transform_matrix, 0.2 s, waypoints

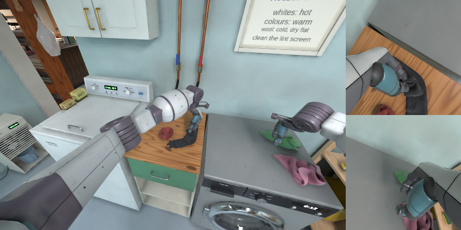R 709 -439 1008, -1 0 -100, 91 -42 -1, 36, tips 21 30 153, 30 86 154, 6 86 154. L 809 -10 912, -47 28 -84, -71 43 55, 0, tips 21 -47 154, 30 -67 155, 5 -64 155. Base. Head 9 37. Camera 161 13 1521, 79 12 -61, 15 -99 0
right matrix: 0.422 0.907 -0.010 0.709 0.907 -0.422 0.003 -0.439 -0.001 -0.010 -1.000 1.008; gripper: 0.036; thumb: 0.021 0.030 0.153; index: 0.030 0.086 0.154; middle: 0.006 0.086 0.154
left matrix: -0.514 -0.715 -0.475 0.809 -0.858 0.434 0.275 -0.010 0.009 0.549 -0.836 0.912; gripper: 0.000; thumb: 0.021 -0.047 0.154; index: 0.030 -0.067 0.155; middle: 0.005 -0.064 0.155
base: 0.000 0.000 0.000
head: 0.151 0.650

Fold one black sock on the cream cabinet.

right matrix: 0.421 0.907 -0.009 0.709 0.907 -0.421 0.005 -0.439 0.000 -0.010 -1.000 1.008; index: 0.030 0.087 0.154; middle: 0.006 0.087 0.154
left matrix: -0.453 -0.712 -0.536 0.821 -0.892 0.365 0.269 -0.022 0.004 0.600 -0.800 0.899; thumb: 0.025 -0.078 0.141; index: 0.029 -0.050 0.147; middle: 0.006 -0.053 0.149
